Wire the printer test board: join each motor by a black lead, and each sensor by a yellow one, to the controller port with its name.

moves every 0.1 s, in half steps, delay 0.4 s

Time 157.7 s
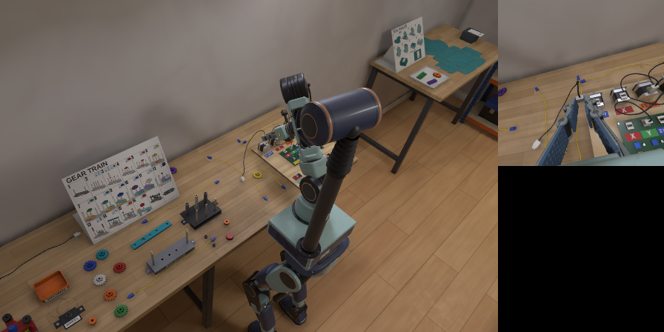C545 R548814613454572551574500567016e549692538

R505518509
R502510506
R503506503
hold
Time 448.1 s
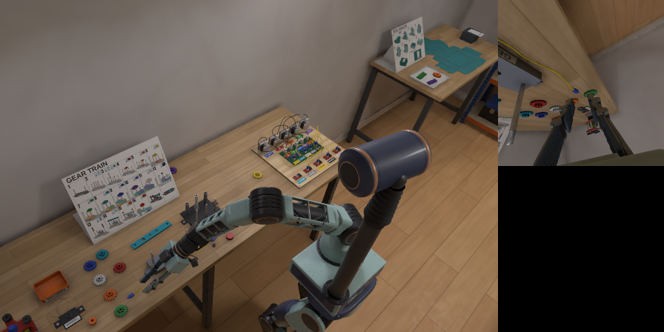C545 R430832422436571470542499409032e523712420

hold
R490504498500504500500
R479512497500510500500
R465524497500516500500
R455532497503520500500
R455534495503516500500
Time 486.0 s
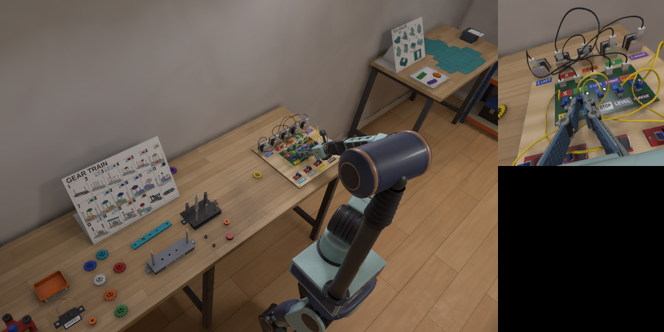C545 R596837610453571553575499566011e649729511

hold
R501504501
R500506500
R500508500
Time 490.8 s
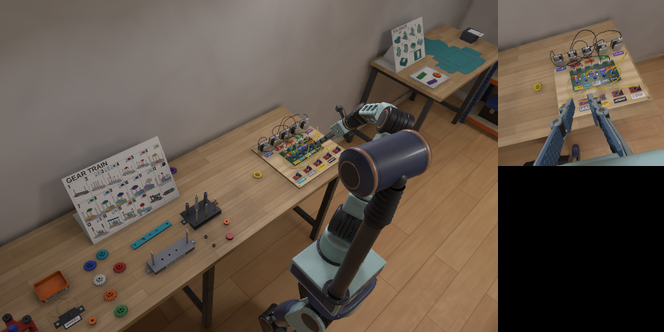C545 R609791586468587537575499566032e624683486

hold
hold
hold
hold
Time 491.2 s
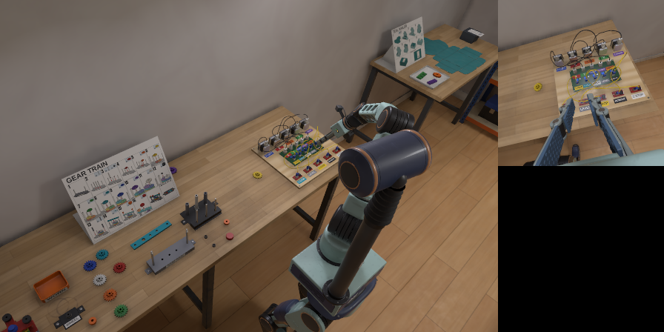C545 R609791586468587537575499566032e624683486

hold
hold
hold
hold
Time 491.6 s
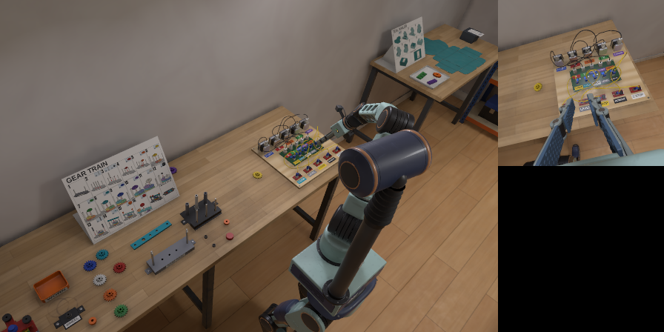C545 R609791586468587537575499566032e624683486

done
